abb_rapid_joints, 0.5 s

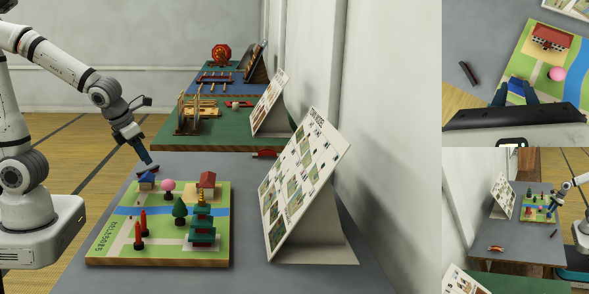R joints 5 -15 137 24 38 -50, 415 21 111, 40 21 -89, 47 -88 1, 34. Torso joints 285. Base. Camera 673 -1194 495, -3 96 -28, 100 3 0
MoveAbsJ [5.4,-15.3,136.8,23.5,37.7,-49.9], vmax, fine, tool0;
g_MoveTo 33.5;
Set_torso [284.5];
Set_base [0.0,0.0,0.0];

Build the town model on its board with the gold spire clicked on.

MoveAbsJ [-15.3,-11.9,135.8,24.3,37.2,-52.9], vmax, fine, tool0;
